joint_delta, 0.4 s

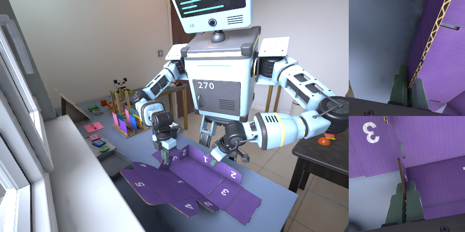R joints 77 23 -71 92 58 -94 78, 485 -93 66, 3 0 -100, 26 96 1, 2. L joints 81 43 -90 110 80 -59 -42, 379 98 45, -12 -41 -90, 96 -27 -1, 3. Torso joints 456. Base. Camera 944 280 552, -76 -51 -41, -53 85 -7

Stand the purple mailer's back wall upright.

R495524418642315513603498 L494493497504474506545497 T498 B500500500
